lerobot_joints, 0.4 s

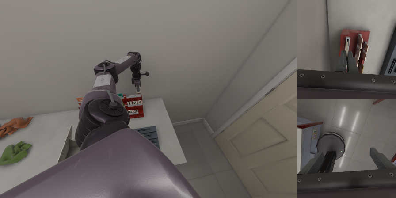R joints -19 125 24 122 -71 28 140, 399 -319 444, 0 0 -100, 0 -100 0, 110. L joints 54 75 -56 45 -82 -5 -148, 385 679 260, 0 0 -100, -41 -91 0, 3. Torso joints 927. Base. Head 57 46. Camera 99 69 839, 37 58 -73, 84 -55 0
{"right_j1.pos": -19.5, "right_j2.pos": 125.2, "right_j3.pos": 23.6, "right_j4.pos": 121.7, "right_j5.pos": -71.3, "right_j6.pos": 27.7, "right_j7.pos": 139.6, "right_grip.pos": 100, "left_j1.pos": 53.8, "left_j2.pos": 75.4, "left_j3.pos": -56.4, "left_j4.pos": 44.7, "left_j5.pos": -82.4, "left_j6.pos": -4.8, "left_j7.pos": -147.9, "left_grip.pos": 3, "t1.pos": 927.5, "forward.pos": 0.0, "left.pos": 0.0, "turn_left.pos": 0.0, "pan.pos": 56.9, "tilt.pos": 46.4}

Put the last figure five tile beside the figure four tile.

{"right_j1.pos": -19.5, "right_j2.pos": 125.2, "right_j3.pos": 23.6, "right_j4.pos": 121.7, "right_j5.pos": -71.3, "right_j6.pos": 27.7, "right_j7.pos": 139.6, "right_grip.pos": 100, "left_j1.pos": 52.0, "left_j2.pos": 74.4, "left_j3.pos": -56.8, "left_j4.pos": 44.2, "left_j5.pos": -80.4, "left_j6.pos": -4.0, "left_j7.pos": -147.9, "left_grip.pos": 0, "t1.pos": 927.5, "forward.pos": 0.1, "left.pos": 0.1, "turn_left.pos": 0.0, "pan.pos": 56.9, "tilt.pos": 46.4}
